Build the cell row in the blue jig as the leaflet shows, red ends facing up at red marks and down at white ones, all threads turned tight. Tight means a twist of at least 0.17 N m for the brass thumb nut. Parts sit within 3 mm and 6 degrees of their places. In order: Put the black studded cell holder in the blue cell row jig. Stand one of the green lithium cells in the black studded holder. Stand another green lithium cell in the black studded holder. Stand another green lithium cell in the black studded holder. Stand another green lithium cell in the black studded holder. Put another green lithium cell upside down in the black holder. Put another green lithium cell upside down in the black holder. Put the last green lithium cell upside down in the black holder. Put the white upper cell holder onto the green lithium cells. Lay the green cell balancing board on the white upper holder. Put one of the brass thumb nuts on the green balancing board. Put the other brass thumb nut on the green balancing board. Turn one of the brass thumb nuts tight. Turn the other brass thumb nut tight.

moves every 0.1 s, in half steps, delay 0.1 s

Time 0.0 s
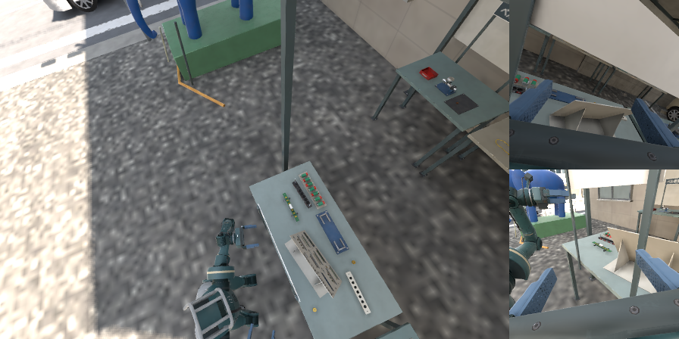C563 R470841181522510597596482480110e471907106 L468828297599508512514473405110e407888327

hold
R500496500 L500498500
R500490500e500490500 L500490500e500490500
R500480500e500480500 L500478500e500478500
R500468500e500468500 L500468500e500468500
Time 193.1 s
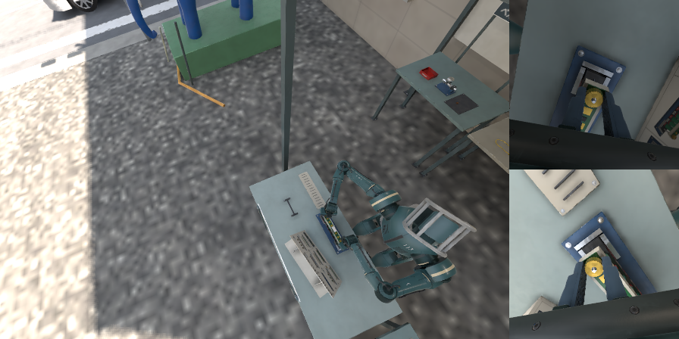C563 R588912343499600500599501485023e619850412 L611913290501600499409500459023e632834222

R500500500500610500500 L499500503502612499500
R499500498500612500500 L499500503500612500500e499506503
R499500498500612500500e498496501 L499500503500610500500
R499500498498610501500 L501500502502610499500
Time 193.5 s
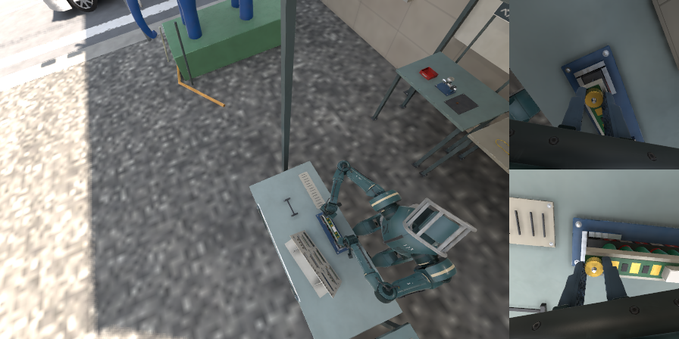C563 R588912343499600500556501417023e619851412 L611913290500600499408501538023e632835221

R499500498498610501500 L501500502502612499500e500504500
R500500500500612500500 L501500502502614499500
R500500500499614498500 L501500502500614500500
R500500500500614500500 L501500502500612500500e500504496
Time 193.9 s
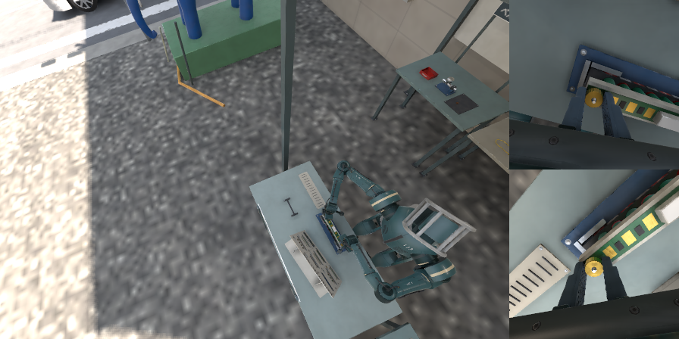C563 R588912343499600500479500402023e619851412 L611913290501600499464501593023e633836221

R500500500500612500500 L501500502502612499500
R500500500500612500500 L500500500502612499500e500500500
R500500500500612500500 L502500499502612499500
R500500500500608500500 L502500499502608499500
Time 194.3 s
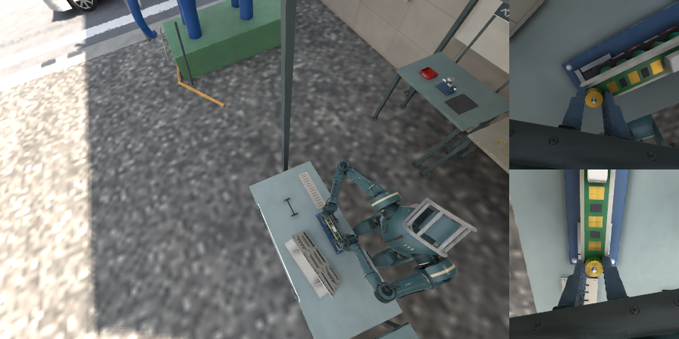C563 R588912343499600500409499458023e619851412 L611913290501600499553500585023e632837221

R500500500500590500500 L502500499502590499500
R500500500500566500500 L501500497500566500500e501496497
R500500500500536500500 L501500497500536500500
hold
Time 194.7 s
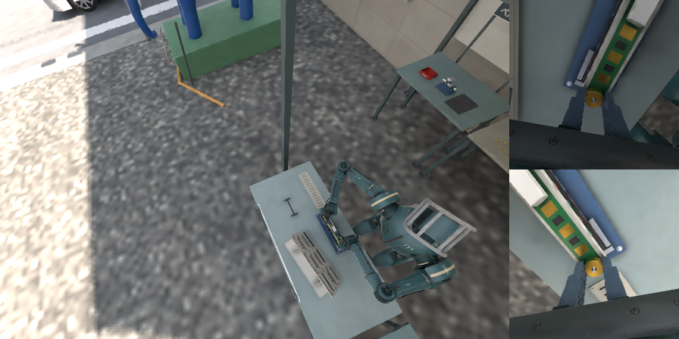C563 R588912343499600499400499505023e619851412 L611913291500600500586500550023e632838221

hold
R500500500500478500510 L499500498500476500510
R500500500500452500509 L499500498500450500508
R500500500500422500500 L500500500500422500500
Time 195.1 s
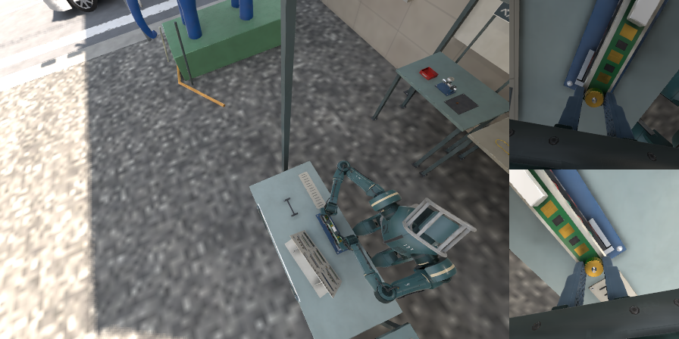C563 R588912343499600499400499496029e620851412 L611913290500600500581500558033e633837221

R500500500500400500500 L500500500500400500500e500498500
R500500500500388500500 L500500500500388500500
R500498500500388500500 L500500500500390500500e500490504
R500500500500388500500e497492499 L500500500500388500500
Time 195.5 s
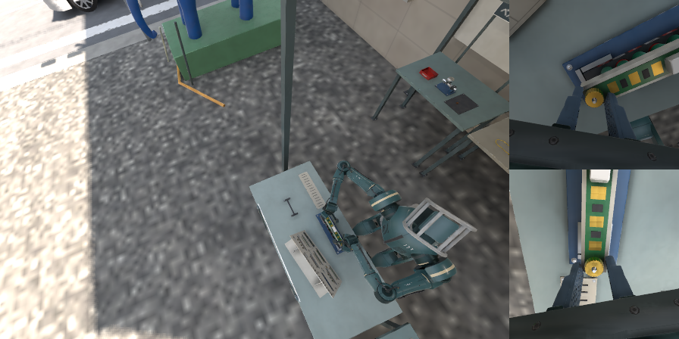C563 R588912343499600500428499431032e619851412 L611913290500600500523500597031e633837220

R500500500500390500500 L500500500500388500500
R500500500500388500500 L500500500499388498500
R502500499500388500500 L500502500499388498500
R500500500500388500500 L500500500500390500500
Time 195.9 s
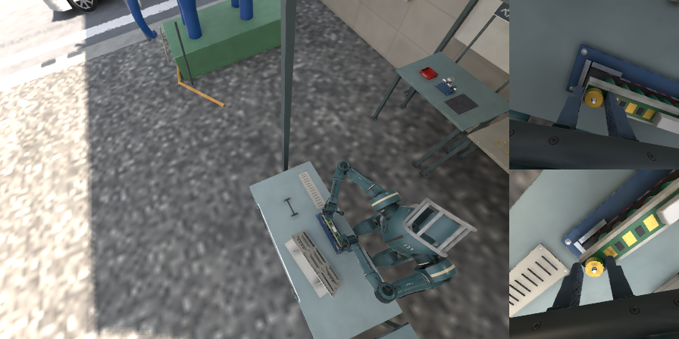C563 R588912343499600500501500400032e619850412 L611913290501600499445501583031e632836221

R500500500500388500500 L500500500500388500500e500490504
R500500500500388500500 L500500500500386500500
R500500500500388500500 L500498500500388500500
R500500500500388500500 L501500502500390500500
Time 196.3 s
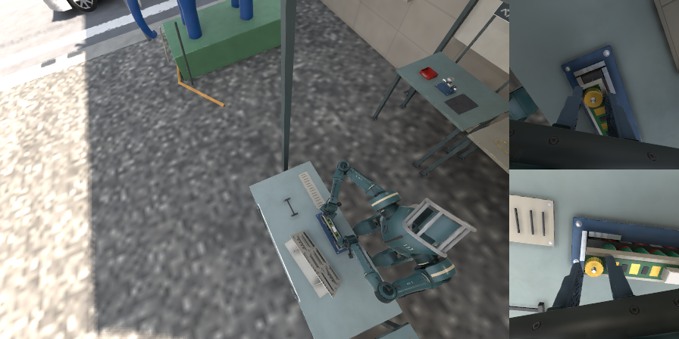C563 R588912343499600500574501433032e619851412 L611913290500600499401500516031e632835221

R500500500500390500500e498492501 L500500500499390498500e498492505
R500500500500388500500 L500500500499388498500
R500500500500388500500 L500500500500386500500
R500500500500388500500 L500500500500386500500e500492504
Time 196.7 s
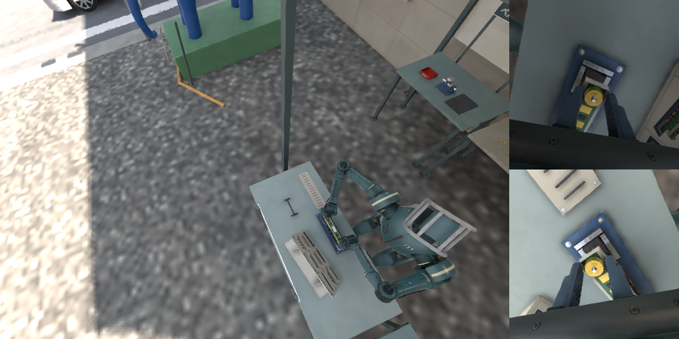C563 R588912343499600500600501508032e619850412 L611913290501600499421500439031e632834222

R500500500500388500500 L500500500500388500500
R500500500500388500500 L500500500500390500500
R500500500500388500500 L500500500500390500500e500492504
R500500500500388500500 L500500500499388498500
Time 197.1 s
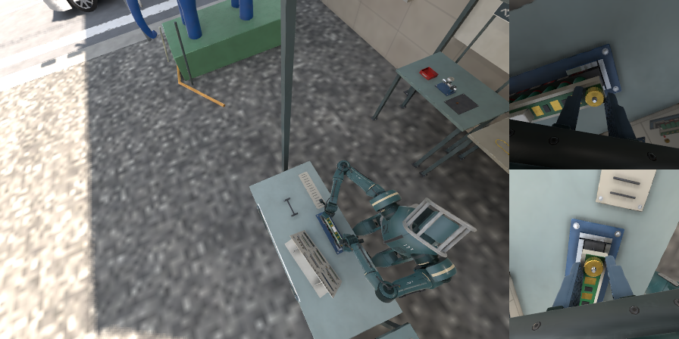C563 R588912343499600500554501584032e619850412 L611913290501600499501499400031e632832223

R500500500500388500500 L500498500499388498500
R500500500500388500500 L500500500500388500500e501490502
R500500500498388501500 L500500500500388500500
R500500500498390501500 L501500502500388500500e501486506
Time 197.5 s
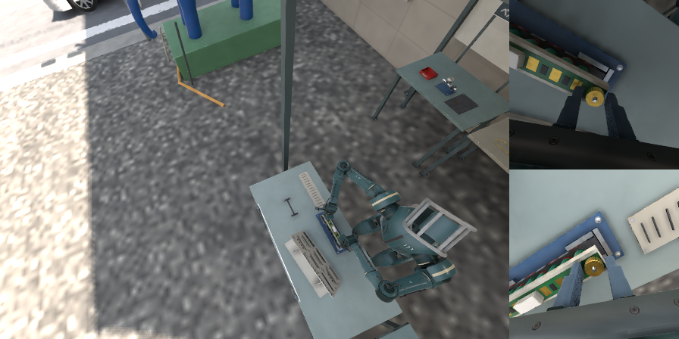C563 R588912343499600500485500599032e619850412 L611913290501600499567499425031e632831223

R500500500500392500500 L500500500500392500500
R500500500500412500500 L500500500500412500500
R500500500500438500482 L500500500500438500482
R500500500500486500500 L500500500500486500500e500494504
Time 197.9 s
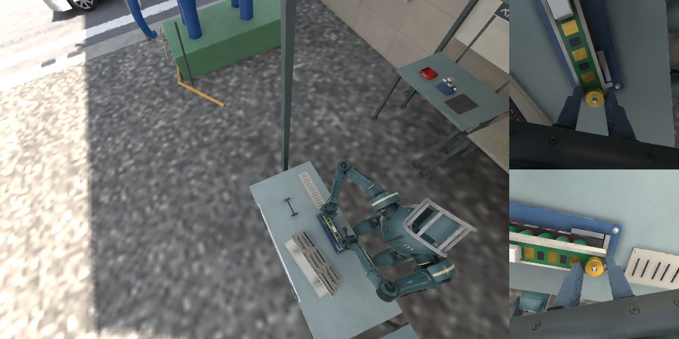C563 R588912343498600500425499566032e619850412 L611913290501600500599499486031e633829224

R500500500500532500500 L500500500500532500500
R500500500500570500500 L500500500500570500500
R500500500500592500500 L500500500500594500500
R500500500500602500500e497494499 L500500500500602500500e499508498
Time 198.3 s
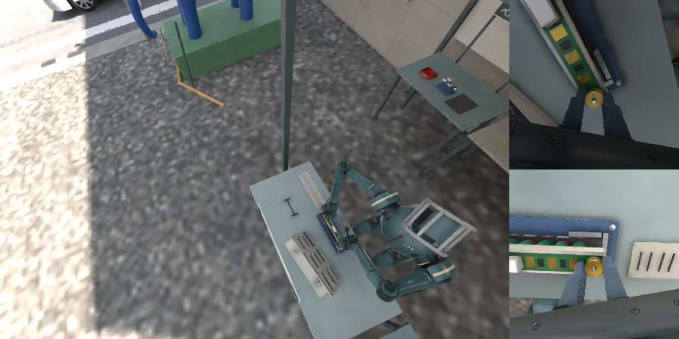C563 R588912343498600500447499585023e619850412 L612913290501600500591499458023e633829224

R500500500500604500500 L498500501500604500500
R500500500500604500500 L498500501500604500500
R500500500500606500500 L498500501500604500500e499508498
R500500500500606500500 L498500501500604500500
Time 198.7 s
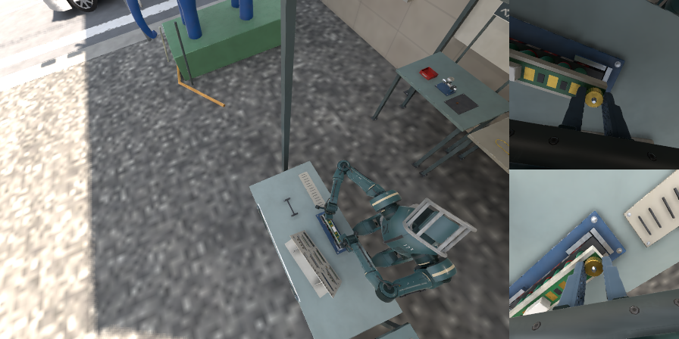C563 R588912343498600500520500598023e619849412 L612913290501600499537499407023e632831223

R500500500500604500500 L498500501500604500500
R500500500500602500500 L498500501502604499500e501506493
R500500500500604500500 L498500501503604501500
R500500500500604500500 L498500501501604502500
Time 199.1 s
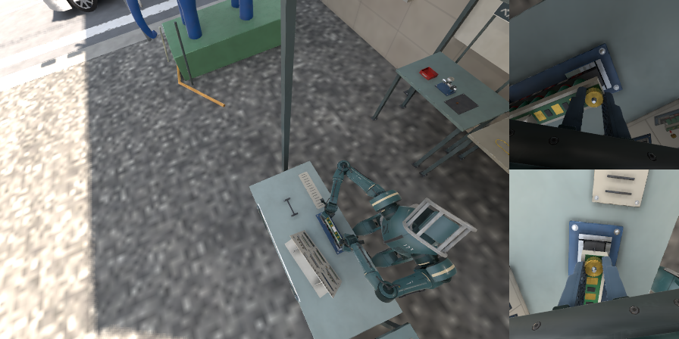C563 R588912343499600500582501557023e619850412 L612913290501600499462499407023e632833223

R500500500500604500500 L498500501500604500500e500506496
R500500500500604500500 L498500501500604500500
R500500500500606500500 L498500501500606500500
R500500500500604500500 L498500501502604499500e500504500
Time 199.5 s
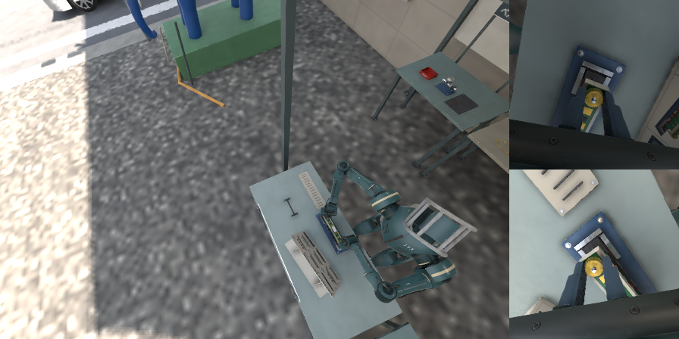C563 R588912343499600500597501475023e619850412 L611913290501600499405500468023e632835222

R500500500500604500500 L498500501502604499500
R500500500500606500500 L499500503501606502500
R502500499500604500500 L501500502501604502500e500502500
R500500500500604500500e502496504 L501500502502604499500
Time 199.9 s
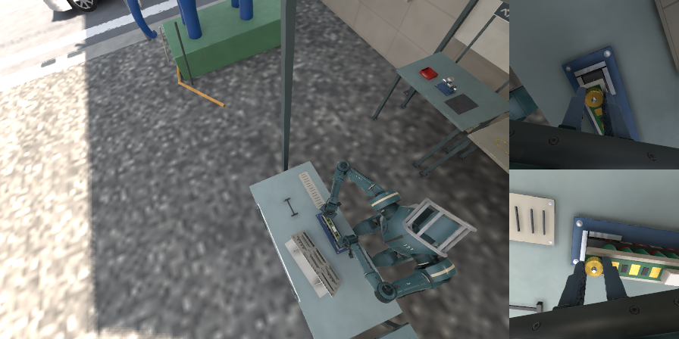C563 R588912343499600500553501415023e619851412 L611913290500600499409501542023e632835221

R500500500500604500500 L501500502502604499500
R500500500500606500500 L500500500502606499500
R500500500500606500500 L500500500500604500500e500504500
R501500497500608500500 L500500500501606502500
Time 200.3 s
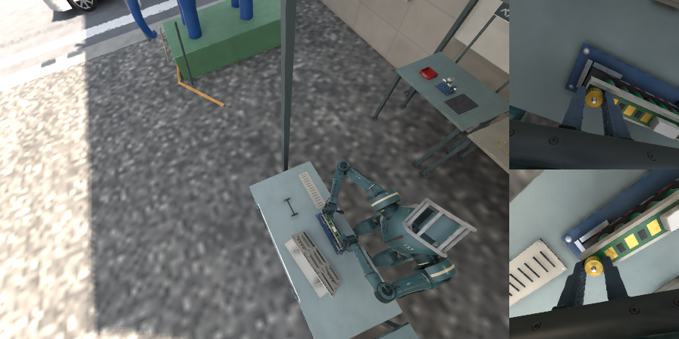C563 R588912343499600500481500402024e619851412 L611913290501600499463501593023e632837221

R501500497500608500500e497496499 L500500500503606501500
R499500498498606501500 L500500500502604499500
R497500499498602501500 L500500500502602499500e499500503
R499500498500584500500 L500500500500586500500
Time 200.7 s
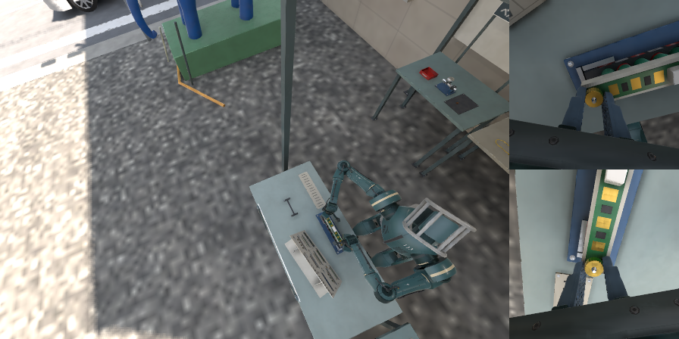C563 R589912343499600500424499436024e619850412 L611913290500600499528500596023e633837221

R499500498500562500500 L500500500500562500500
R497500499500536500500 L500500500500536500500
R498500501
R498500501501504502500
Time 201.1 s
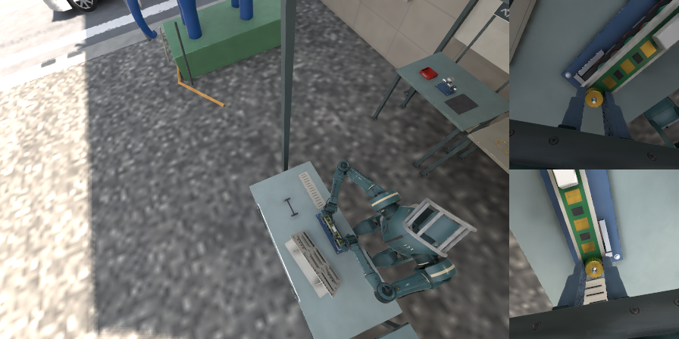C563 R589912343499600500406499467024e619850412 L611913290500600499562500579024e632837221

hold
hold
R498500501500522500500 L500500500500522500500
R498500501500544500500 L500500500502544499500
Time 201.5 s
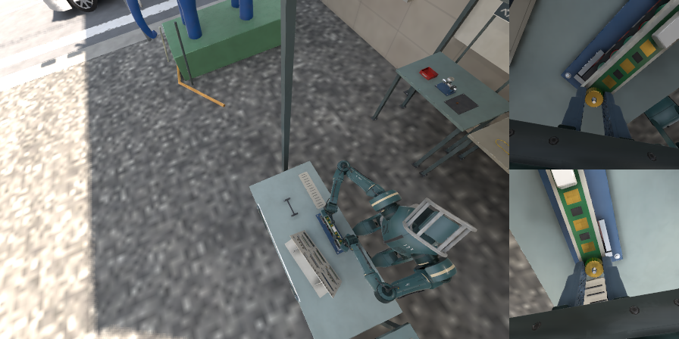C563 R589912343499600500405499469024e619851412 L611913290500600499563500578024e632837221

R499500498498554501500 L500500500502554499500
R499500498498552501500 L500500500500550500500
R500500500500532500500 L500500500500532500500
hold
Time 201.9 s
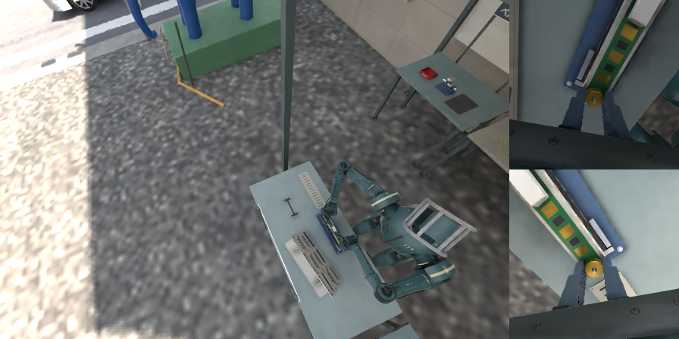C563 R589912343499600499400499504024e619851412 L611913290501600500586500552023e633838220

R498498501501504502500
hold
hold
R500500500500480500510 L500500500500480500510e500492500
R500500500500454500509 L500500500500454500509
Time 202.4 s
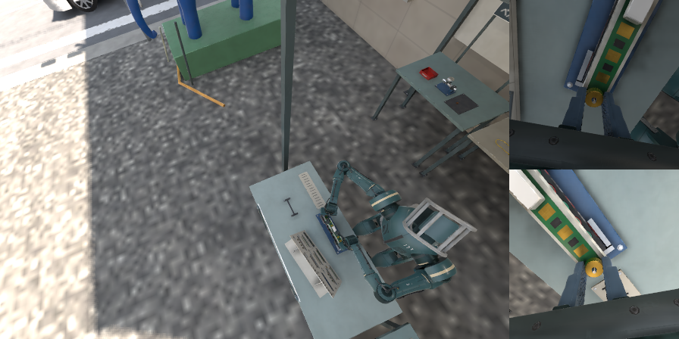C563 R588912343498600499400498505023e619850412 L611913290501600500586499551023e633838220

R500500500500422500500 L499500498500424500500
R500500500500402500500 L500500500500402500500e500496504
R500500500500394500500 L500500500499392498500
R500498500500392500500e500500500 L500500500499390498500
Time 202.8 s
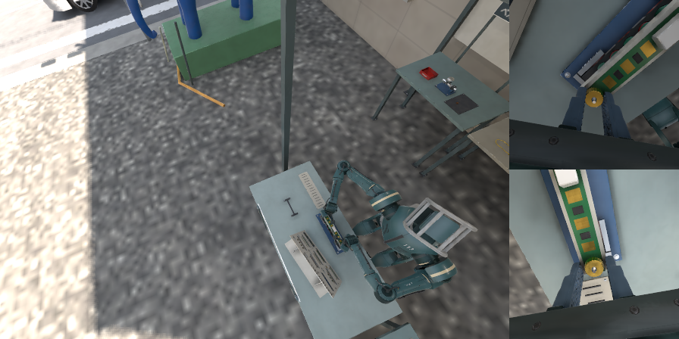C563 R588912343499600499410499456032e619851412 L611913290500600500552500585023e633837221

R500498500500388500500 L500500500500388500500
R502502499500392500500 L500502500498392501500
R502502499500412500500 L500502500498410501500
R500500500500442500482 L500500500500440500482
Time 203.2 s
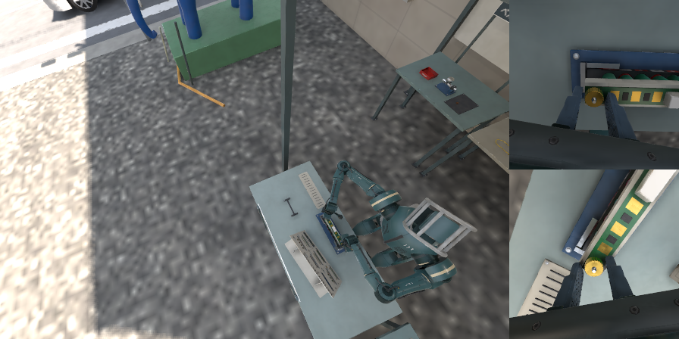C563 R589912343499600500468499405032e619851412 L611913290500600499475501597032e632837221

R500500500500488500500 L500500500500488500500e501494497
R500500500500534500500 L500500500500536500500
R500500500500574500500 L501500502500574500500
R500500500500600500500 L501500502500600500500
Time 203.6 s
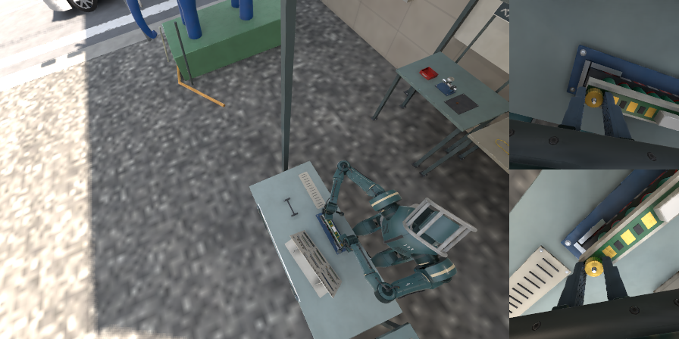C563 R588912343499600499481499402024e619851412 L611913290500600499462501592024e632836221

R500500500500610500500 L500500500502610499500e501500497
R499500498500608500500e498496501 L500500500502608499500
R499500498500590500500 L500500500500590500500
R497500499500566500500 L500500500500568500500
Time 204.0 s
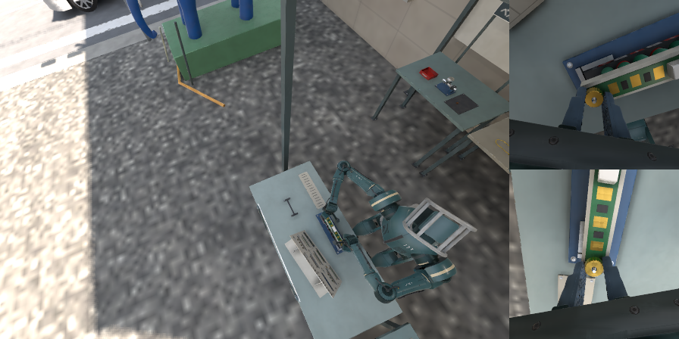C563 R589912343499600500419499441024e619851412 L611913290501600500534500594023e632837221

R498500501500538500500 L500500500500538500500
L500500500500516500500
hold
hold
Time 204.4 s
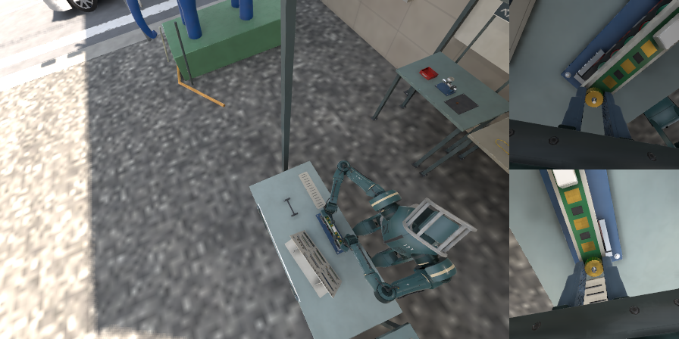C563 R589912343499600500406499467024e619851412 L611913290501600499561500579023e632838221

R499500498500524500500 L500500500500524500500
R499500498500546500500 L500500500500546500500
R499500498499556503500 L500500500502554499500
R498500501501552502500 L500500500502550499500
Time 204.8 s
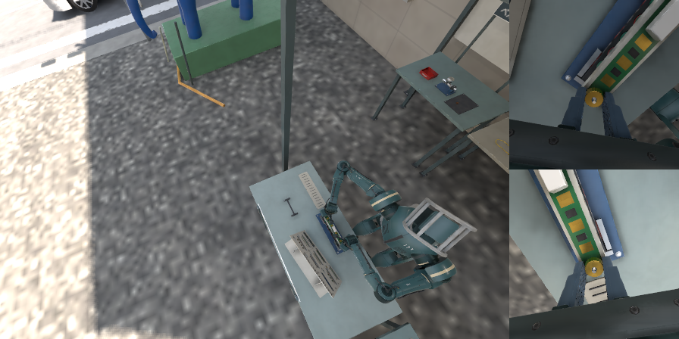C563 R589912343499600500401499487024e619851412 L611913290501600499576500565024e633838220

R498500501500532500500 L500500500500532500500
Le499494503
L500500500500502500500
hold
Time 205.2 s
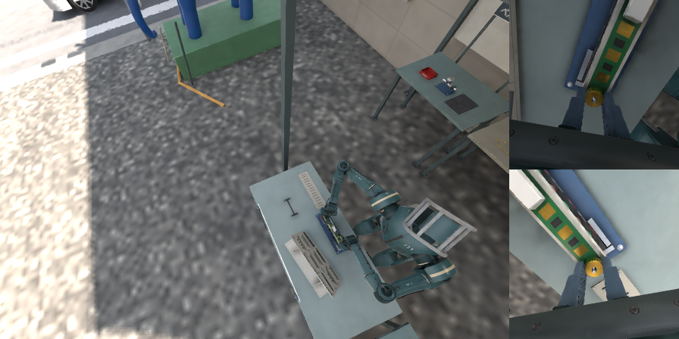C563 R589912343499600500400499506023e619850412 L611913290501600499587500549023e632838221

hold
R498500501500502500517 L500500500500500500517
hold
R500500500
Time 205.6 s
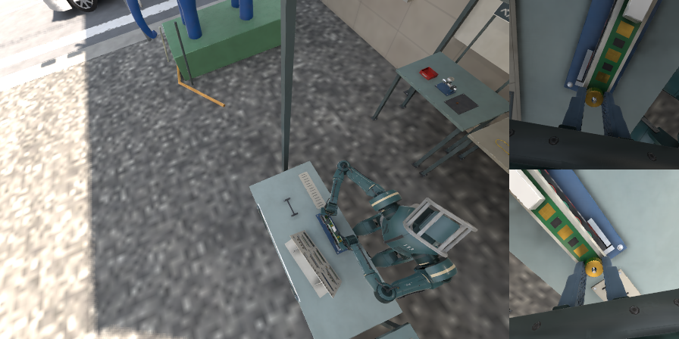C563 R588912343499600500400499507027e619850412 L611913290501600499587500549024e632838221

hold
R502496499 L500494500
R502476499 L500472500
R501452502499500503500 L503446497499500503500
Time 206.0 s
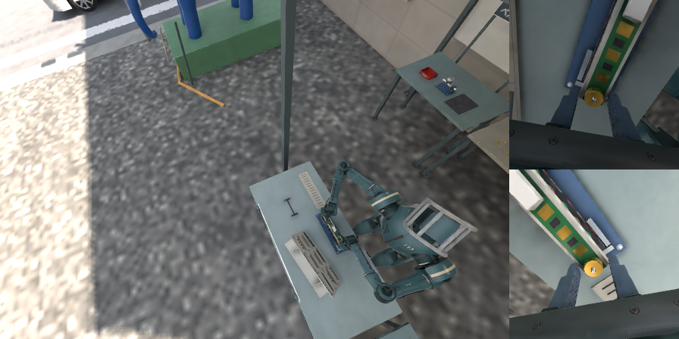C563 R588912343499600500400499507040e619850412 L611913290501600500587500549040e632838221

R501432517497500508500 L515428479498500510500
R502424536497500512500 L529424455494500518500e527434456
R508436560494500516500 L545440433492500521500
R511452582492500517500 L559458419490500522500
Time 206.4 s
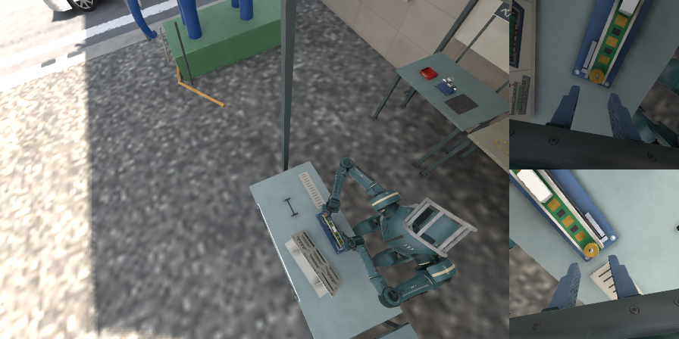C563 R589899347493600498400494507040e625845416 L614899286494600498587507549040e636828215

R513464592493500518500 L562466415490500522500
R514472594494500518500e640448534 L557470419491500519500
R512472590494500516500e633462517 L543474438493500514500
R509470583494500516500 L530478457495500509500
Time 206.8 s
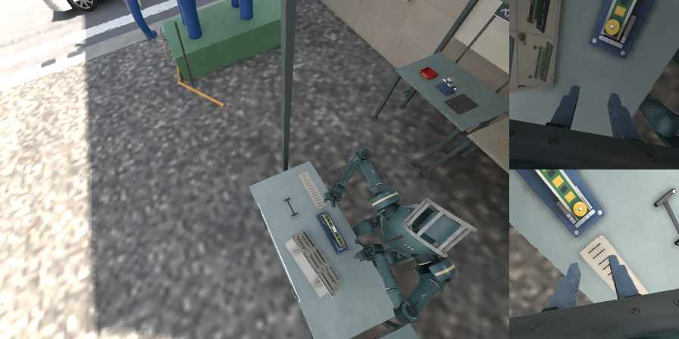C563 R592890365481598493402481508040e652833426 L626891268477597491585524547040e646819200

R508474564497500512500 L515486479
R505480542497500508500 L504496494498498501500
R500490522
hold
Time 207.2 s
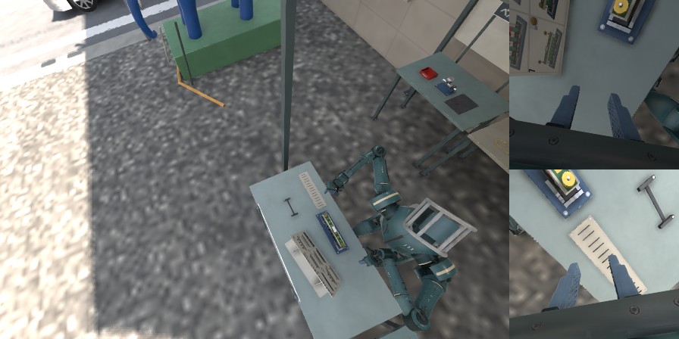C563 R593885380471595489404472508040e673828426 L630888263473596489583529547040e651816196

hold
hold
L500500500
hold
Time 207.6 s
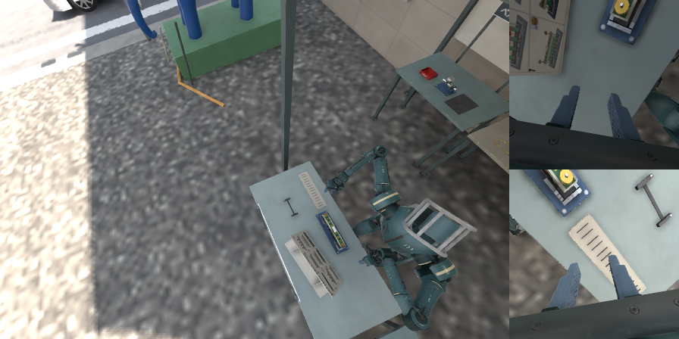C563 R593884380472595489404472508040e673828426 L630888263473596489583529547040e651816196

hold
hold
hold
hold
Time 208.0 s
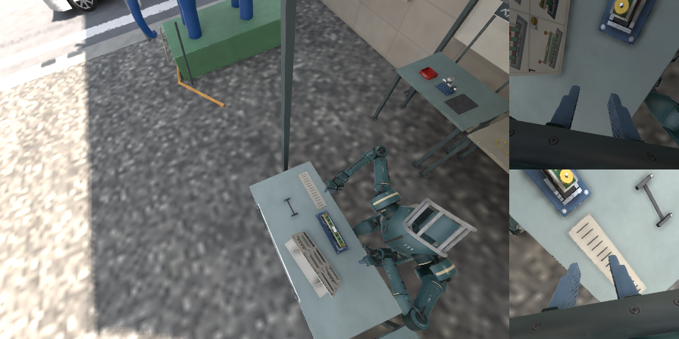C563 R593885380472595489404472508040e673828426 L630888263473596489583529547040e651816196

hold
hold
hold
hold
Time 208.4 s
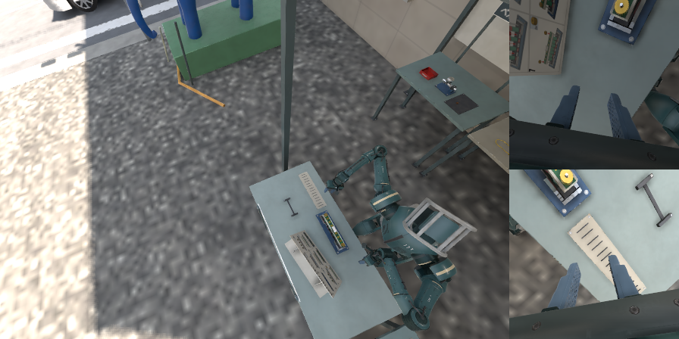C563 R593885380472595489404472508040e673828426 L630888263473596489583529547040e651816196

done
